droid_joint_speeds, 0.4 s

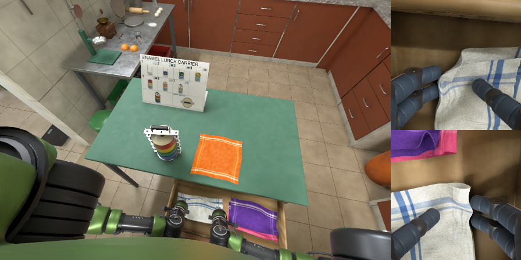R joints -84 -33 106 -42 -74 -83, 165 -78 726, 0 0 -100, -100 0 0, 33, tips 0 -26 145, 12 24 147, -12 24 146. L joints -83 -36 107 -42 -71 -83, 166 99 727, 0 0 -100, 100 0 0, 33, tips 0 26 145, 12 -24 146, -12 -24 146. Torso joints 679. Base. Camera 98 14 1670, 52 11 -85, 21 -98 0

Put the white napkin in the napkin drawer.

[0.01, -0.02, 0.06, 0.01, -0.03, -0.04, 0.74, 0.000, 0.000, 0.000, 0.000, 0.000, 0.000, 0.000, 0.000, 0.000, 0.01, -0.02, 0.06, 0.01, -0.03, -0.04, 0.74, 0.000, 0.000, 0.000, 0.000, 0.000, 0.000, 0.000, 0.000, 0.000, 0.000, 0.000, 0.000, 0.000]
